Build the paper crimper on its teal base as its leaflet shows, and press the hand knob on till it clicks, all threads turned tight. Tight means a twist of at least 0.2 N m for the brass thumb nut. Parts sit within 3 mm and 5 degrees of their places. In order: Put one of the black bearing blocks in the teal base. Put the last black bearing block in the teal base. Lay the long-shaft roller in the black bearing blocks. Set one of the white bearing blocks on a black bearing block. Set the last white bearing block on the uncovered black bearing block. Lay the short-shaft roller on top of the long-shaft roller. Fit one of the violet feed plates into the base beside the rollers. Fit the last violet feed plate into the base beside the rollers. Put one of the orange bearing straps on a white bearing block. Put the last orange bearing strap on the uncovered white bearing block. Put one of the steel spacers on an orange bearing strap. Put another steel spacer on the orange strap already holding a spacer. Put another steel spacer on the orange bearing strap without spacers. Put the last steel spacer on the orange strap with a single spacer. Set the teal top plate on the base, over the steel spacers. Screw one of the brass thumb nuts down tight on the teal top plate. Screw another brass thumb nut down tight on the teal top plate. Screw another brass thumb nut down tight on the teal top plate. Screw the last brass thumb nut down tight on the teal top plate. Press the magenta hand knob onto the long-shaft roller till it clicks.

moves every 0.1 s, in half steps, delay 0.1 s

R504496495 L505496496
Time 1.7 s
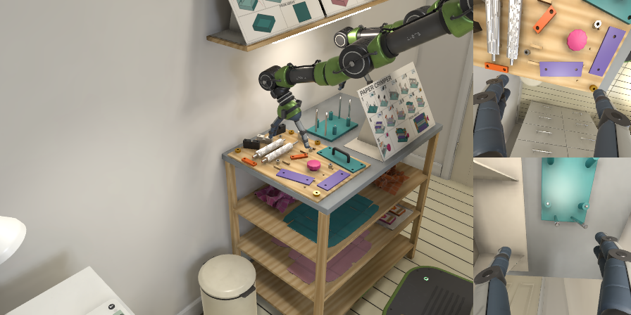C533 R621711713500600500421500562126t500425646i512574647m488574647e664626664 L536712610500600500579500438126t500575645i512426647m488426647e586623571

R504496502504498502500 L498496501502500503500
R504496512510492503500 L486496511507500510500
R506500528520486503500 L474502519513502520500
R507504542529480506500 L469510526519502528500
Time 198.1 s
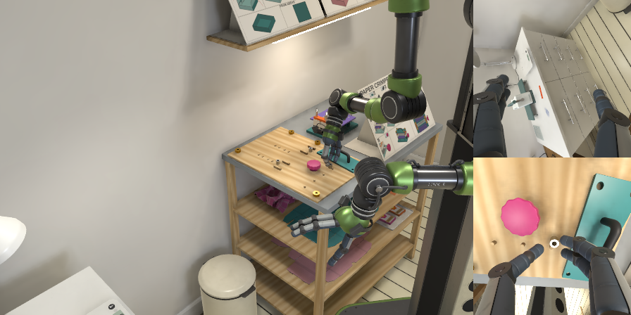C533 R577743618500600500561500579025t500478645i512521646m488521647e616656556 L538704460424564499564576501126t500575645i512426647m488426647e655651461

R501524498
R501512498
hold
hold
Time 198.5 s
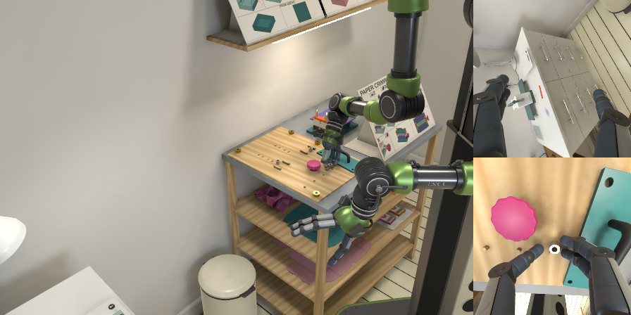C533 R577747618500600500561500579025t500478645i512521646m488521647e616656558 L538704460424564499564576501126t500575645i512426647m488426647e655651461

hold
hold
hold
R502500501
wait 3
Rt500504500i500496500m500496500
Rt500508500i500493500m500492500
Rt500503499i500498499m500497499
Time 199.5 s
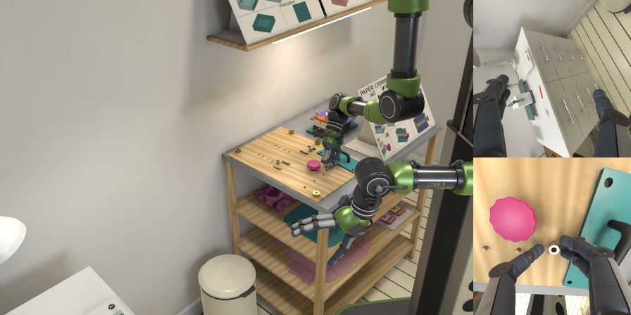C533 R577747618500600500561500579022t500480645i512519646m488519647e615657558 L538704460424564499564576501126t500575645i512426647m488426647e655651461

Rt500502500i500498500m500498500
Rt500504500i500496500m500495500
Rt500504501i500497501m500496501
Rt500504500i500496500m500495500
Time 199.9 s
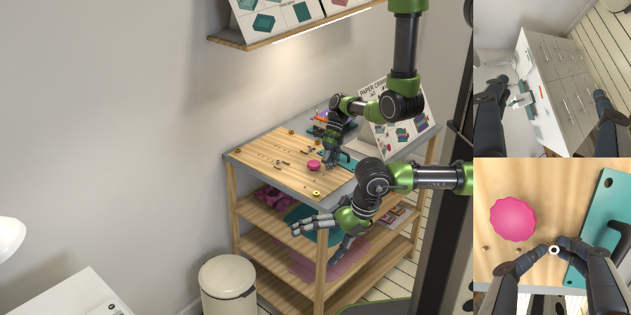C533 R577747618500600500561500579014t500484645i512516646m488515646e615657558 L538704460424564499564576501126t500575645i512426647m488426647e655651461

Rt500501500i500499500m500499500
Rt500505498i500496499m500496498
Rt500504499i500497499m500497499
Rt500503499
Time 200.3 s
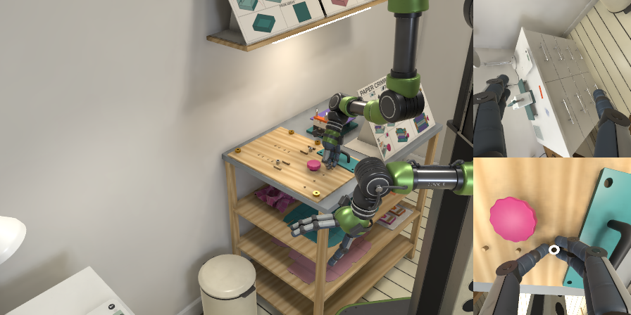C533 R577747618500600500561500579007t500488645i512512646m488512646e615657558 L538704460424564499564576501126t500575645i512426647m488426647e655651461

Rm500497499
Rt500503499m500496499
R500496500
R500480503t500504499i500497499
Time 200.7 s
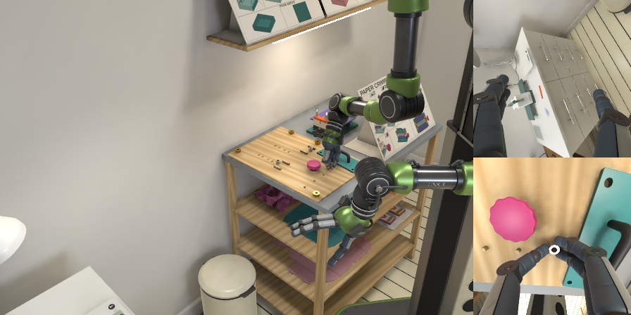C533 R577747618500600500561500579006t500488645i512512646m488511647e615657558 L538704460424564499564576501126t500575645i512426647m488426647e655651461

R501462508
R499446528502502501500
R498438554502504501500
R496436584502506501500
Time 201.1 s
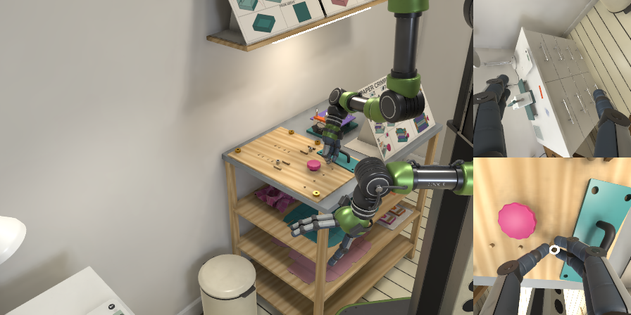C533 R577740621500600500562500579006t500489645i512512646m488511647e615656558 L538704460424564499564576501126t500575645i512426647m488426647e655651461

R495440607503506500500
R493446618501506498500
R492452625503508497500
R491456627504508495500
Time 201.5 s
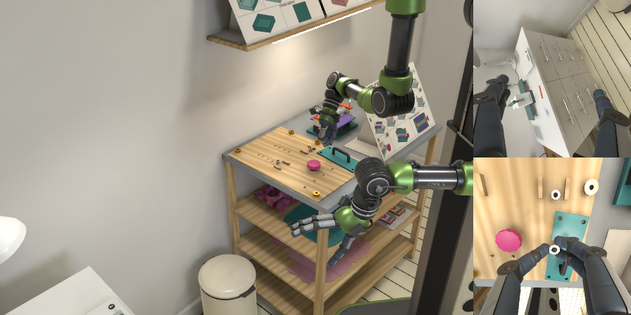C533 R576731638500600502564499577006t500489645i512512646m488511647e612657568 L538704460424564499564576501126t500575645i512426647m488426647e655651461

R493458628504510495500
R493458628504510495500
R494456627503510497500
R495450625503510497500
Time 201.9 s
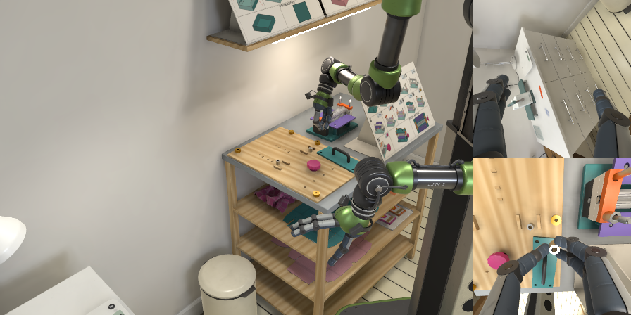C533 R574724660502600503568496573006t500489645i512512646m488511647e607656586 L538704460424564499564576501126t500575645i512426647m488426647e655651461

R498446622501510498500
R500448613500508500500
R502454602499506502500
R502472578499506502500
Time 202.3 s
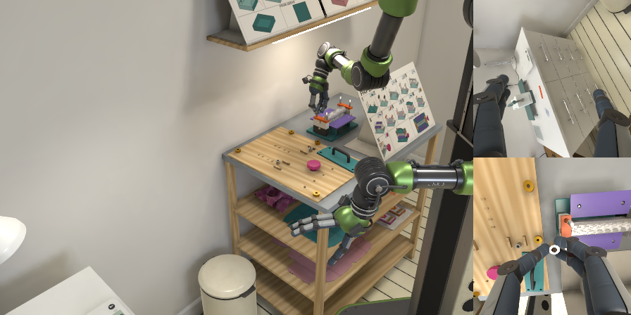C533 R574716680503600503572496569006t500489645i512512646m488511647e603651605 L537704460424564499564576501126t500575645i512426647m488426647e655651461

R503490552
R503500527
hold
R502500501
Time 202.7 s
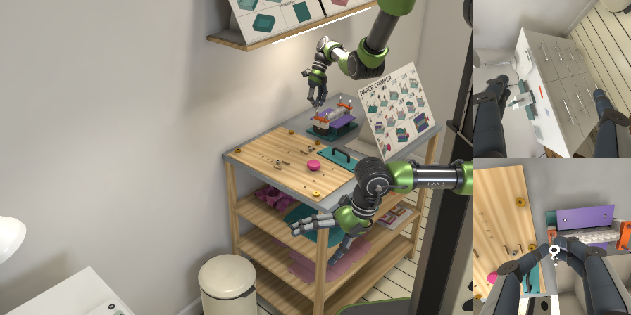C533 R574714689503600502574496567006t500489645i512512646m488511647e602645616 L538704460424564499564576501126t500575645i512426647m488426647e655651461

hold
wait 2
R500500500
R498502499
R497506497
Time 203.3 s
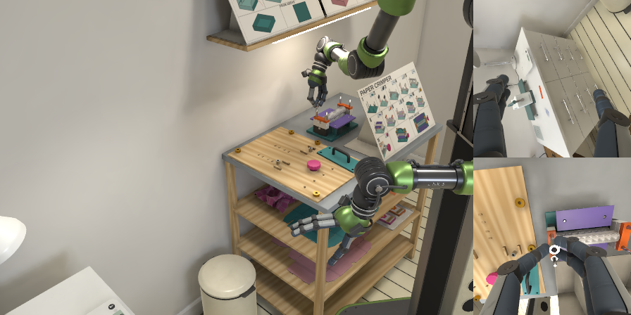C533 R574714690503600502574496567006t500489645i512512646m488511647e602645616 L538704460424564499564576501126t500575645i512426647m488426647e655651461

R498508499
R500508497
R501508498
R501508498
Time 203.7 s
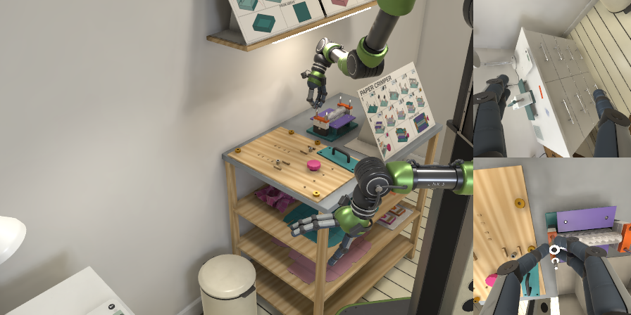C533 R573716690503600502574496568006t500489645i512512646m488511647e602645617 L538704460424564499564576501126t500575645i512426647m488426647e655651461

R501508498
R501506498
hold
hold
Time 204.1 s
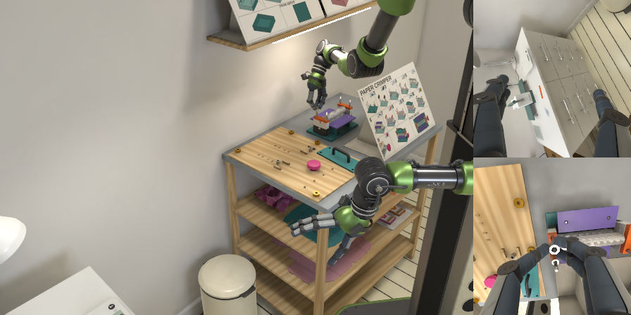C533 R573718690503600502574496568006t500489645i512512646m488511647e602645617 L538704460424564499564576501126t500575645i512426647m488426647e655651461

hold
hold
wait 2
R501498496
Rm500495498
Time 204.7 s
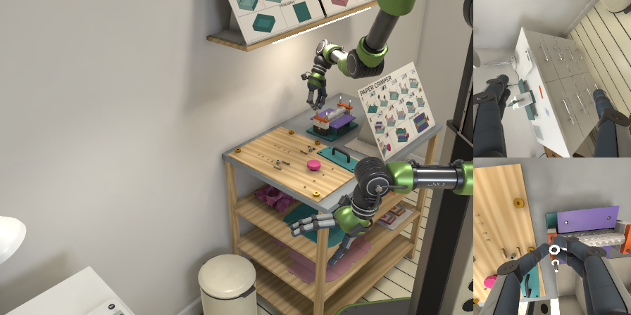C533 R573718690503600502574496567006t500489645i512512646m488511647e602645617 L538704460424564499564576501126t500575645i512426647m488426647e655651461

Rt500504498
hold
Rm500496498
Rt500503499
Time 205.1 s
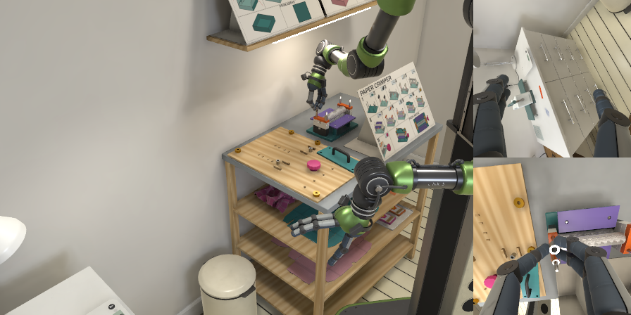C533 R573718689503600502574496568005t500489645i512512646m488511647e602645617 L538704460424564499564576501126t500575645i512426647m488426647e655651461

R501500498
R501512498m500496499
R503526500499498502500
R503534500
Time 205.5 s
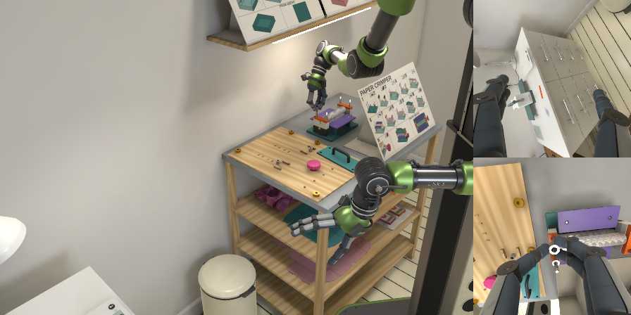C533 R573718689503600502574496567006t500489645i512512646m488511646e602645617 L538704460424564499564576501126t500575645i512426647m488426647e655651461

R503534500
R501530498500500500500
R501520498
R501512498
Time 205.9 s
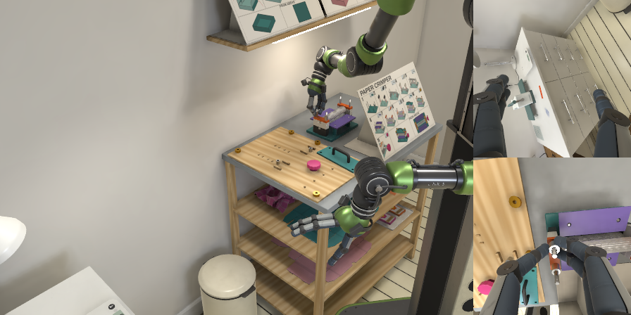C533 R574725690502600502573497568006t500488645i512511646m488511647e601643619 L538704460424564499564576501126t500575645i512426647m488426647e655651461

hold
R501500498500500500500
hold
hold
